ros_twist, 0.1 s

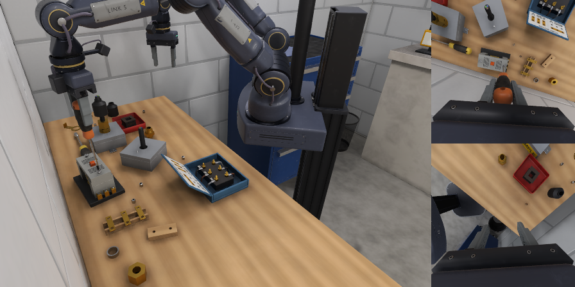R 481 1 1077, 0 0 -100, 100 0 0, 62. L 499 531 1101, 0 -1 -100, -84 54 -1, 32. Base. Camera 68 1092 1425, 16 -83 -53, -98 -19 0

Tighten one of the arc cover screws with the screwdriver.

right_twist: {linear: {x: 0.000, y: 0.000, z: 0.000}, angular: {x: 0.00, y: 0.00, z: 0.00}}
right_gripper: {position: 0.062}
left_twist: {linear: {x: 0.004, y: 0.002, z: 0.003}, angular: {x: 0.01, y: -0.01, z: 2.07}}
left_gripper: {position: 0.000}
cmd_vel: {linear: {x: 0.000, y: 0.000}, angular: {z: 0.00}}
